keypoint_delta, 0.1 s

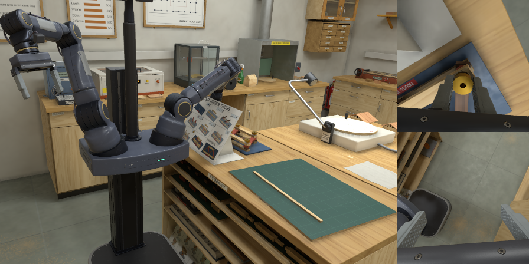R -485 234 997, 36 91 -20, -48 0 -88, 110. L 130 595 1891, 1 100 0, 10 0 99, 27. Base. Camera 675, 1 33 94, 100 -4 0

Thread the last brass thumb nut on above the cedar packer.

R500500500 L499501500519499483486499516 B500500500
